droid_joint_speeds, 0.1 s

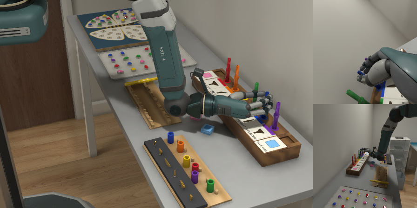R joints 23 89 79 -80 92, 703 -238 118, 97 24 6, 24 -97 -1, 13, tips 15 33 124, 21 61 125, 5 62 125. Torso joints 776. Base. Camera 211 -1149 747, 17 82 -55, 98 -21 -1

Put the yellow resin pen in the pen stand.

[0.00, -0.09, 0.09, -0.01, 0.00, 0.84, 0.000, 0.000, 0.000, 0.000, 0.000, 0.000, 0.000, 0.000, 0.000, 0.001, 0.000, 0.000, 0.00]
